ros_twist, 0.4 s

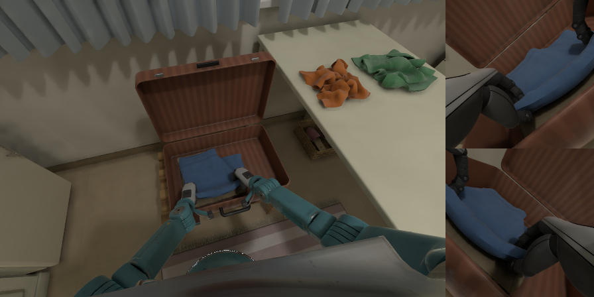R 474 -130 462, 9 17 -98, 96 26 13, 21, tips 14 29 124, 21 64 125, 4 65 125. L 447 63 461, 14 -9 -99, -99 -3 -13, 21, tips 15 -28 124, 21 -64 126, 4 -64 125. Base. Head -10 58. Camera 175 -12 1254, 52 -9 -85, -17 -99 0

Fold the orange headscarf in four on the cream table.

right_twist: {linear: {x: -0.004, y: 0.001, z: 0.014}, angular: {x: 0.00, y: 0.00, z: 0.00}}
right_gripper: {position: 0.027}
right_thumb: {thumb_x: 0.005, thumb_y: -0.001, thumb_z: 0.000}
right_index: {index_x: 0.000, index_y: 0.009, index_z: 0.000}
right_middle: {middle_x: 0.000, middle_y: 0.007, middle_z: 0.000}
left_twist: {linear: {x: -0.002, y: -0.002, z: 0.015}, angular: {x: 0.00, y: 0.00, z: 0.00}}
left_gripper: {position: 0.027}
left_thumb: {thumb_x: -0.001, thumb_y: 0.003, thumb_z: 0.000}
left_index: {index_x: 0.000, index_y: -0.007, index_z: 0.000}
left_middle: {middle_x: 0.000, middle_y: -0.008, middle_z: 0.000}
cmd_vel: {linear: {x: 0.000, y: 0.000}, angular: {z: 0.000}}
head: {pan: 0.00, tilt: 0.00}
